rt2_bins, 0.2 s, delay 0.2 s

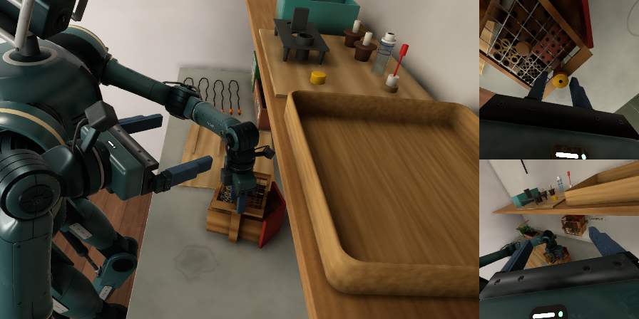R 341 -332 505, 78 62 -13, 61 -79 -7, 110. L 491 -83 148, 5 2 -100, 23 -97 0, 44. Base. Camera 352 -792 822, 14 79 -60, 99 -10 11

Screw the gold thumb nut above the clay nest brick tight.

0 128 128 128 128 128 128 0 128 128 128 128 128 207 154 128 128 128
